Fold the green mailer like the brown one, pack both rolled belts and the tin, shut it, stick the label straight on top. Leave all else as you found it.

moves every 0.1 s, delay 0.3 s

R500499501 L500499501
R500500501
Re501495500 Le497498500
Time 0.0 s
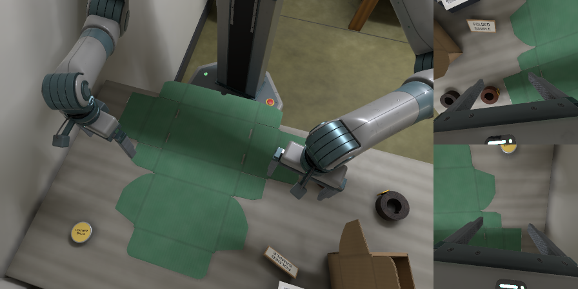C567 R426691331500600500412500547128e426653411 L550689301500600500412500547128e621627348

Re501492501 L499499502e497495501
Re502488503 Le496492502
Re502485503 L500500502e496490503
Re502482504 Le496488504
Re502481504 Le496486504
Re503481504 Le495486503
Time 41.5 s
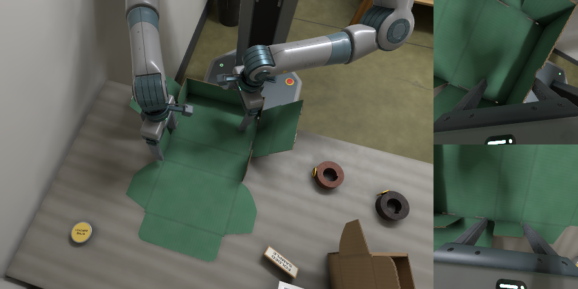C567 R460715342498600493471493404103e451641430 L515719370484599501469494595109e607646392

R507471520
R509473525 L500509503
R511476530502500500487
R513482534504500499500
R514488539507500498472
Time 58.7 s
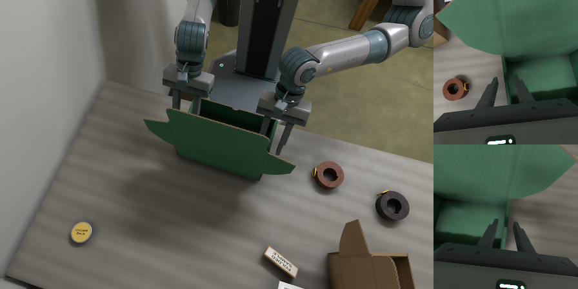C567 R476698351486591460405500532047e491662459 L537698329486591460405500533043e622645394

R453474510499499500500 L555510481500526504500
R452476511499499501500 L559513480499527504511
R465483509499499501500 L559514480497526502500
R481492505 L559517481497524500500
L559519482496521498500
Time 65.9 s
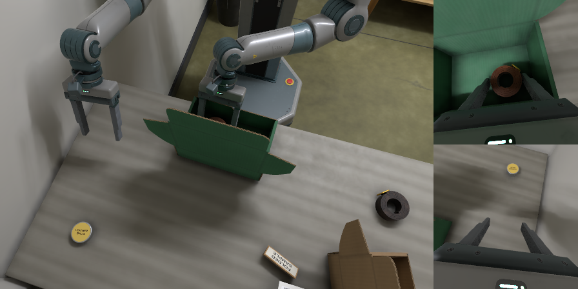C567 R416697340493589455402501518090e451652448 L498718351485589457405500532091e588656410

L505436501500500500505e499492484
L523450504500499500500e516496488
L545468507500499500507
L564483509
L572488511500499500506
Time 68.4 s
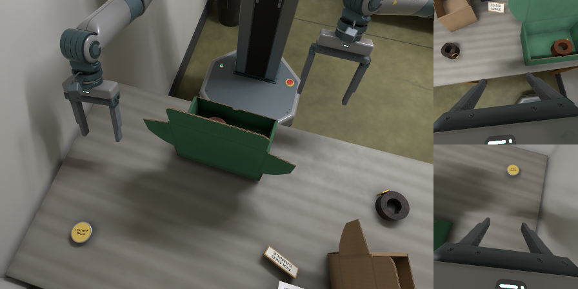C567 R417696338492589455402501518090e451652445 L574683362486589456404500530116e661641418

B555520500
B555520500
B554520500
B550518500
B544516499
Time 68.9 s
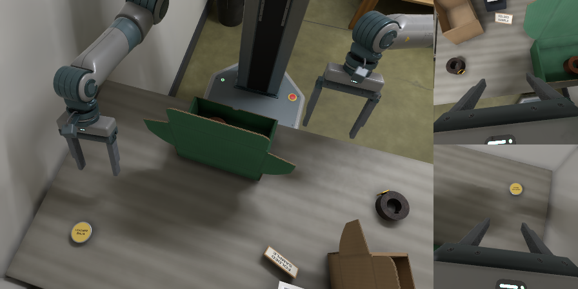C567 R418697311492589456402501518090e453651419 L576684334487589456404500529116e662641393

B535513499
B525510500
B514505501
hold
hold
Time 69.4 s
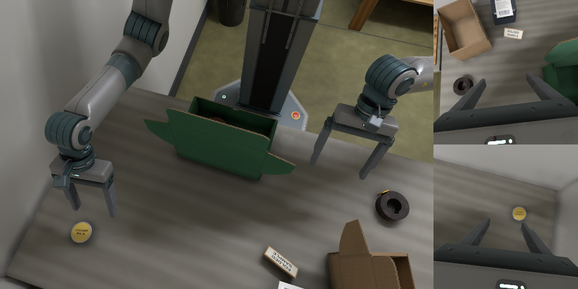C567 R419697284492589456402500518090e454652393 L577684307486589457405500530116e664641366

hold
hold
hold
hold
hold
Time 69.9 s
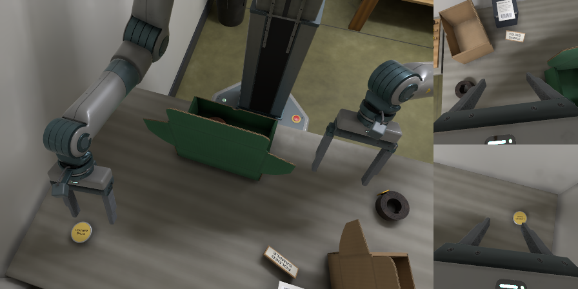C567 R420696282492589455402501518090e454652390 L577683305486589456404500530116e664641363

hold
hold
hold
hold
hold
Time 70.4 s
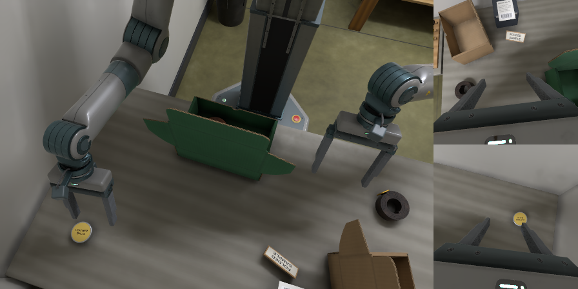C567 R420697281492589456402501518090e454652389 L577684304486589456404500530116e664641363

R484506494500498500500 L523509493
R469512488500497500500 L546519486
R456517484500496501500 L565526481
R458516483499496501500 L568527479
R470511489 L569527479
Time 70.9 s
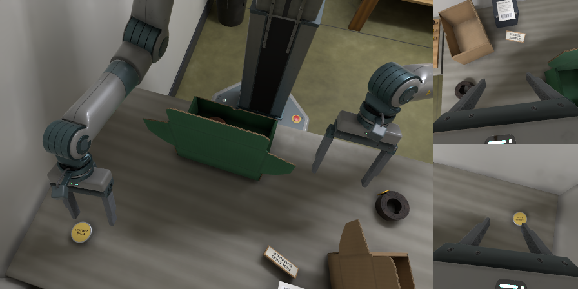C567 R419697280493589456402501517090e454651389 L579684304486589456404500530116e666641363

R485505495499498500500 L568527479
L568527479
L564525480500499500500e524463499
L545517487
R500499501 L522508493
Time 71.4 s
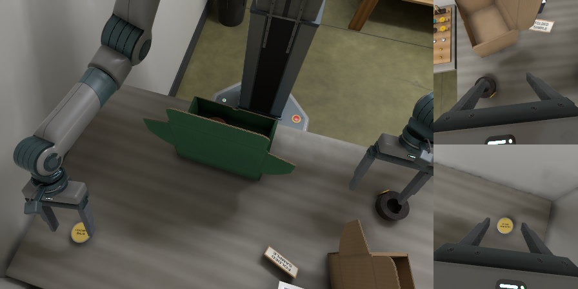C567 R404704274495589455401500512090e445643381 L608697294486589457405500530116e687621369

L505501499
hold
hold
hold
hold
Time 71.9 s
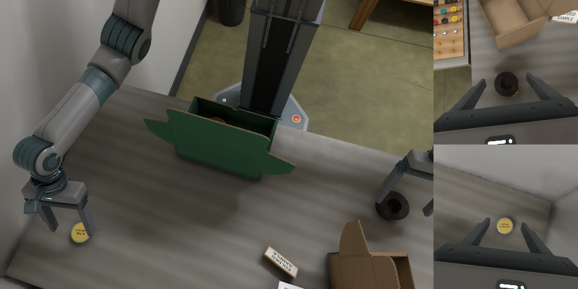C567 R404704274495589455401500512090e445643381 L625704289486589457404499529116e694611369

R500518499500500500503 L501517504
R500535498 L503533507
R501543498501500500500 L502542507
R500535499 L502536504
R500520500 L500523502
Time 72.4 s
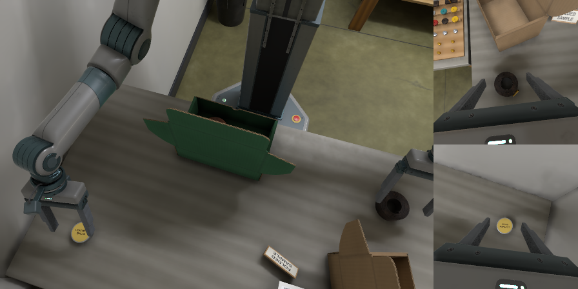C567 R404707274495589455401500512093e445643380 L626707289487589457404500529116e693614370

hold
hold
R500499502500500500460 L500499502500500500460
R500499502500500500460 L500499501500500500460
R500499501500500500460 L500499501500500500460
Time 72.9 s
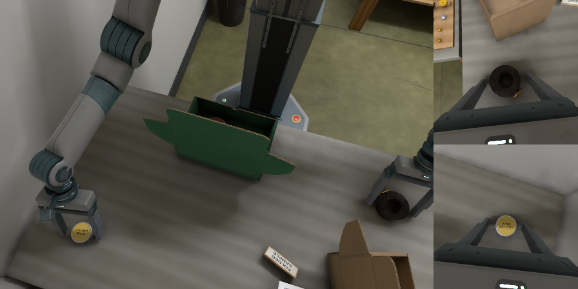C567 R404719273495589456401500512093e446641377 L626719290487589457404500529116e689620373

R500499501500500500460 L499498501500500500460
R500499501499500500490 L499498501500500500490
R500499501499500500490 L499498501500500500490
R500499501500500500490 L500499501499500500490
L500499501499500500490
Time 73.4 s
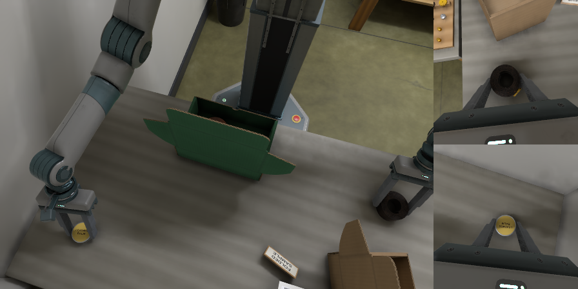C567 R404719273494589456401500512056e446641377 L626719291487589457404500529078e689620373

R500497501 L500497501
R499486501 L500485501
R499473501 L500472501
R499463501 L500462501
R500462502 L500462501
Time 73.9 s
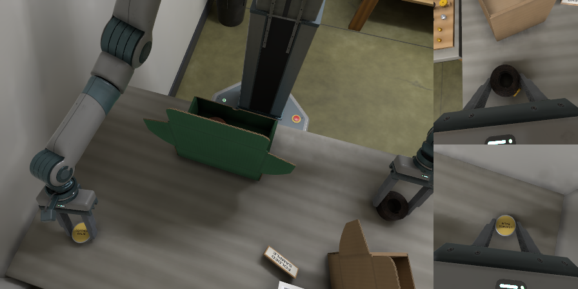C567 R404719273494589456401500512056e446641377 L626719291487589456404500529077e689620373

R500473501 L499473501
L499486501
hold
hold
hold
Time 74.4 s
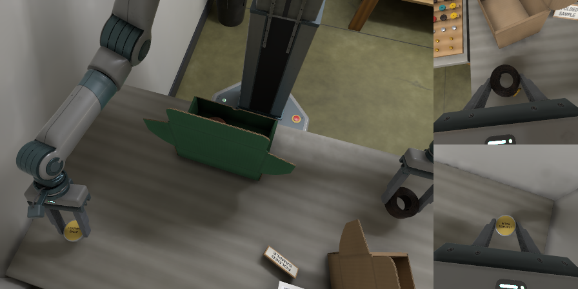C567 R404706273494589456401500512056e445642380 L626706291487589456404500529077e694611371

hold
hold
R507495525499502500500
R514492548499503500500
R520490568500504500500e515537565
R521489572500503500500e516532565
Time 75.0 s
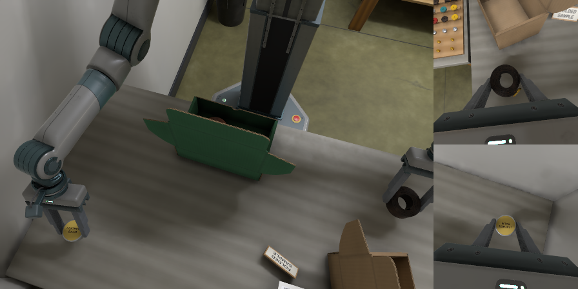C567 R404705273494589456401500512056e445642380 L626705291487589456404500529077e694611371

R522489572500504499500
R522491571500504499500
R522490570500504499500
R522490570501503499500
R522490571501503499500
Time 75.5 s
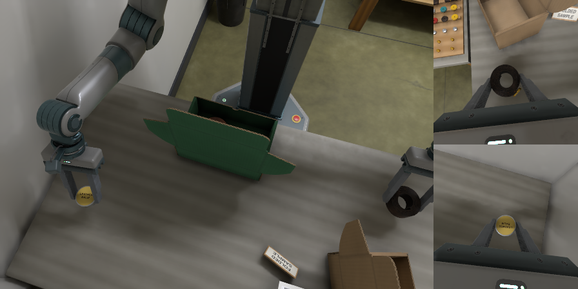C567 R411701298491589455401499517056e450655405 L626705291486589456404500529077e695611371

R522490571500504500500e523507562
R522490571500504500500e526504563
R521491567500504500500e526501559
R515493547e517498541
R508497525
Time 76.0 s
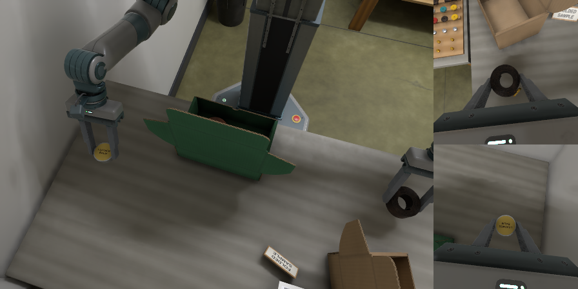C567 R421696328489589456403500523056e458661434 L626705291486589456404500529077e694611371

hold
hold
hold
B499500500
B491504500
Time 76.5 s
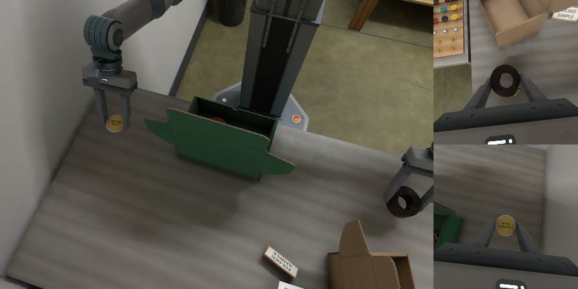C567 R426694346488589456403500526056e465661450 L626705291486589456404500529077e694611371

B478509500
B464515499
B455519499
B453520499
B458518499
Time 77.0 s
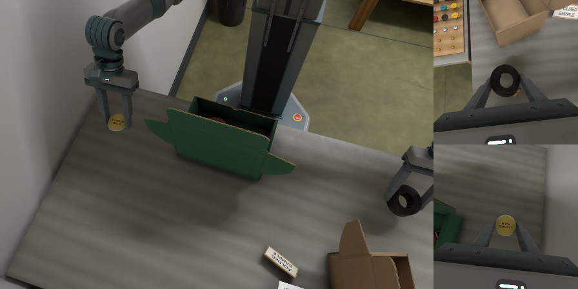C567 R428695349488589457403500526056e467661454 L628705293487589457404500529077e697611374

B471512499
L496500496501500499500 B487505500
R494504495501500499500
hold
hold
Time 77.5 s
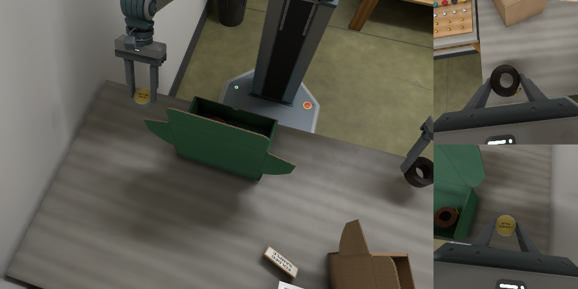C567 R445693370487589456404499527056e483661472 L644705313486589456404499529077e712611391

hold
R504496505 L503498504
hold
hold
hold
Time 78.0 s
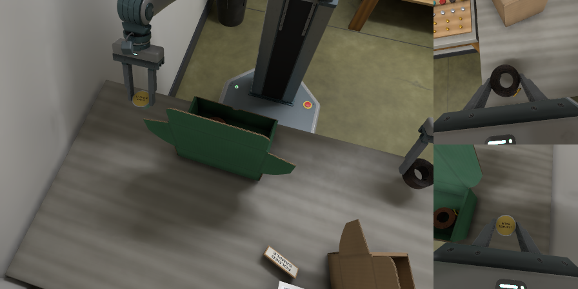C567 R443694367488589457404500526056e482661472 L643705311487589457404500529077e712611391

hold
hold
hold
R501499501 L475495506
R502499499 L449493509500499500500
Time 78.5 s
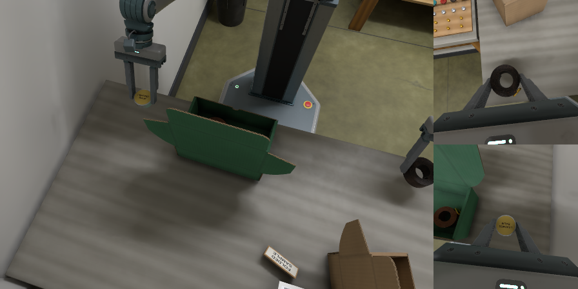C567 R444694368488589457404500526056e483661472 L644705312487589457404500529077e712611391

R503499498 L429490511
R502499498 L425489511499499500500
R503499499 L425488512
R503499499 L426489513
R504499500 L427488513
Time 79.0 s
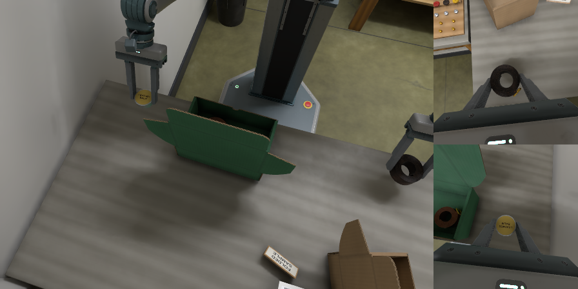C567 R445694368488589457404500526056e483661471 L630704314487589457404500528077e705622391

R504499499 L427488512500500501500e439541486
R504499499 L426488512e436537485
R504499498 L426488511e433533485
R504499498 L426488512500501500500e430530487
R504499499 L427488512e429525488
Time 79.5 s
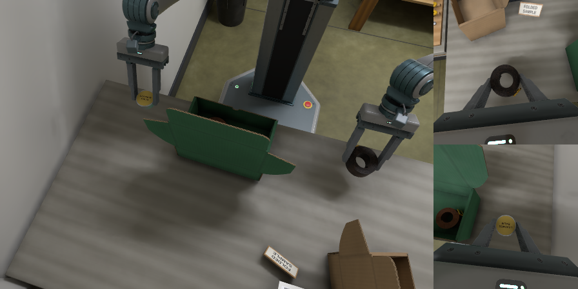C567 R446694367488589457404500526056e484662471 L597699319487589456404500528077e681643388

R504498499 L427489513500502500500e428520489
R503498499 L427489513e428515490
R503498499499501500500 L427490513500502501500e428511491
R504498498 L427490513500502501500e429507493
R504498498 L427492514e430503495
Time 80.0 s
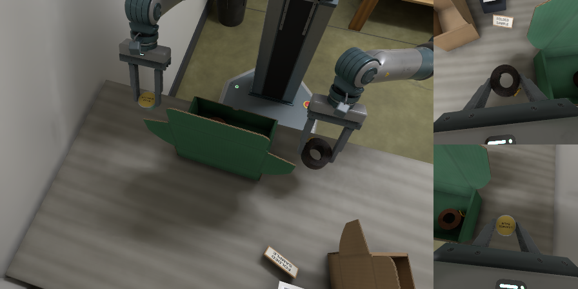C567 R448694366488589457404500526056e485662470 L565694323487589456404500529077e650656382

R505498498 L428493515500502500500e431499497
R504499499 L433498514500503500500e438497499
R505499499 L442506513e449496502
R505498498 L462524507e471498505
R506497498 L482541502e491501508
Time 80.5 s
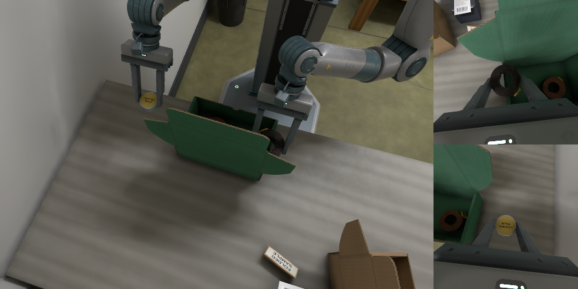C567 R449693365488589456404500527056e486662469 L532691328486589457405500531077e619659379

R505498498 L496553497e504504509
R505498498 L501555496e507504508
R505498498 L502547497
R505498498 L502536499
R504498499 L503521500
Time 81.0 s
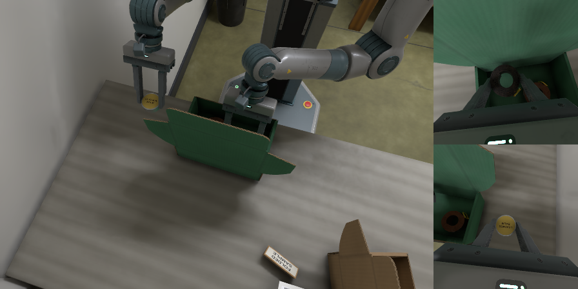C567 R451693364488589456404500527056e487663468 L515703331486589457406501533077e606659381

R504498499 L503509501500500500515
R505498499
R505499498 L502496501
R505499498 L501478500
R507498496500501501500 L501458500
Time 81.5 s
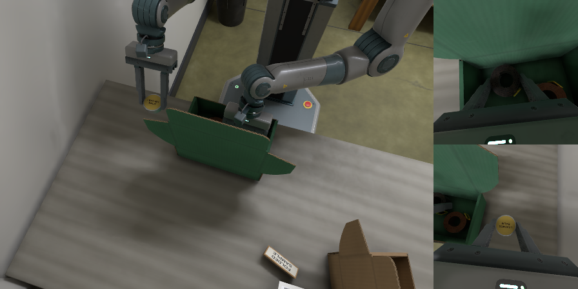C567 R452693363488589456404500527056e488663467 L515718330485589457406500533092e607660383

R523495487 L501443500e496495488
R541493475499502501500 L503441500499501499483e495494485
R554492466499502501500 L514449495494504495500e503494481
R559492462499503500500 L527461489488509490460
R560493463 L540472483482513485500
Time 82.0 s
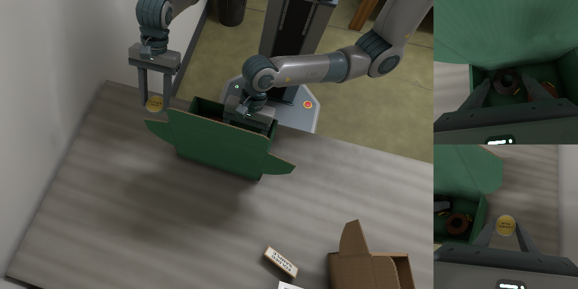C567 R455693361487589456404500528056e490664465 L515706330485589457406500533092e607659382

R558496464500502499500 L547479480479516482476
R550506470 L550482479477517480500
R539517476501501499500 L551482479476518480474e548487473
R522532485 L550482480476518480500e551484473
R509543491 L549481480476518480500e552481474
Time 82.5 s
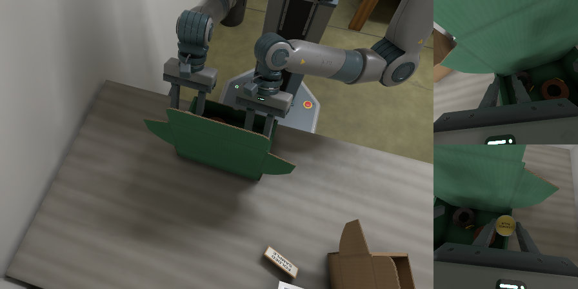C567 R480690345485589456405500531056e507666450 L527689325491582443413521544026e614657373

R501551496 L548482480476517480500e553479477
R498551497 L548481480476517480500
R498543499 L547481481476517480500
R498531500 L544482483478517481500
R499519503 L530487489484512487500
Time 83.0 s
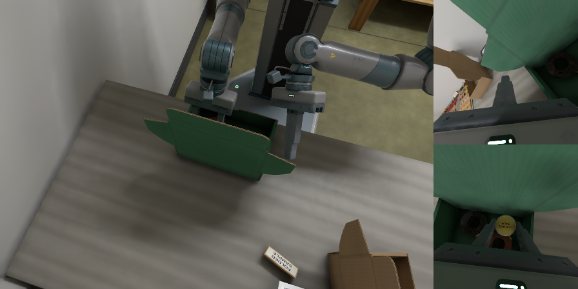C567 R490704337485589457405500532056e514666447 L549682316494558419440562549000e637650362

R499511503500500500515 L515493495492506493500
hold
hold
hold
R500495502
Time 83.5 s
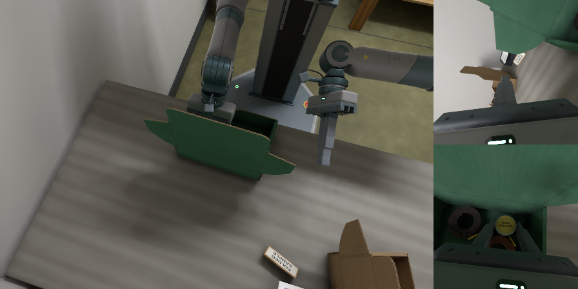C567 R490717337485589456405500532071e513666450 L566675309486536408467586538000e657641357

R500482502
R500467501
R500457501
R500454501
R500453501
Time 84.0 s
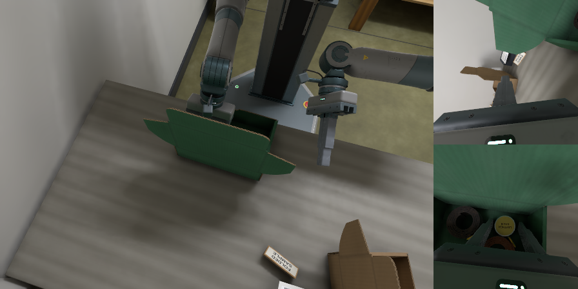C567 R490716337485589457405500532071e513666450 L565675309486536408468587538000e657641357

R500455501
R500469501
R500485501
hold
hold
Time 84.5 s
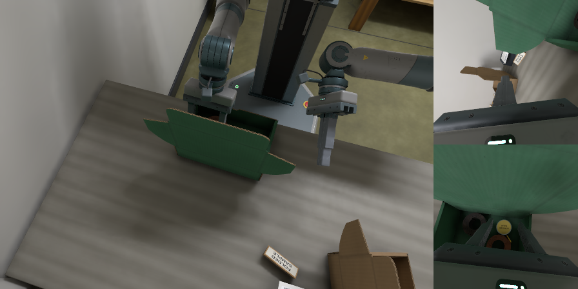C567 R490697337485589456405500532071e513665445 L565675309486536408467587538000e657641357

R499499501
hold
hold
L500499500
R499499501 L501499500
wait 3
